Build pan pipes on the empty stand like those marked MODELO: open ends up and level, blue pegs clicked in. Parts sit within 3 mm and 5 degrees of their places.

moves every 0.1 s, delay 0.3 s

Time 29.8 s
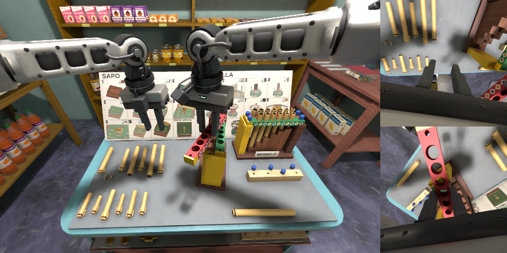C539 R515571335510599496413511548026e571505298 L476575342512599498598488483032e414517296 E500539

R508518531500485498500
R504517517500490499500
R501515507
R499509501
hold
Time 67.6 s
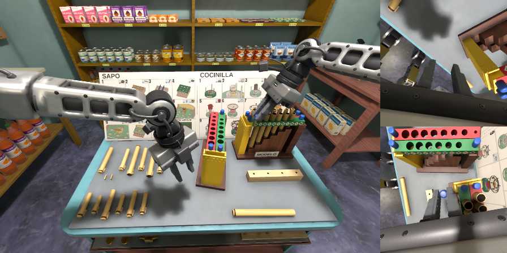C538 R552574361459591500501501600014e595519292 L501598315524597494572486568032e421524300 E500539

R457499531500518500500 L528518490496481498500
R463506527500517500500 L529519491496480498500
R472511521501515500500 L530519491496480498500e525509504
R485514512501510500500 L530519492496481498500e527510503
R496514504 L530519494495481498500
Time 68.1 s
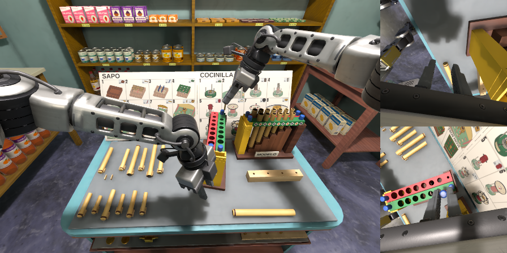C539 R531571376461591512532501595014e577519300 L515606309529596495547491588032e431529303 E500539

R500510501500501500500 L530519496495481498500
L529518497496482498500
L522514498497486499500
L515510499498491499500
L508505501500495499500
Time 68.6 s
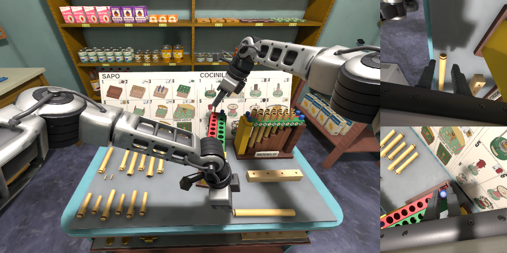C539 R525577381463591518543500590014e568523303 L532617306533594498512498599032e445536304 E500539

hold
hold
hold
R501501500 L501506500
R501502499 L503513500
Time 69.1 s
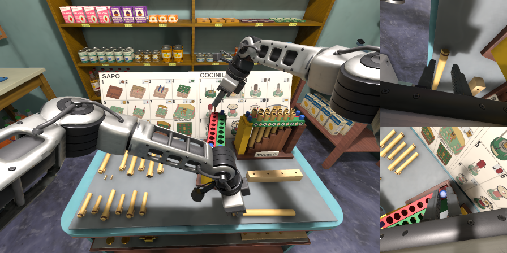C539 R525577381464591517543500590014e568523303 L537621305534594500500500600032e452541303 E500539

R501505499 L504518499
R500506500 L504518499
L503516500
L502512500500500500496
L501507500
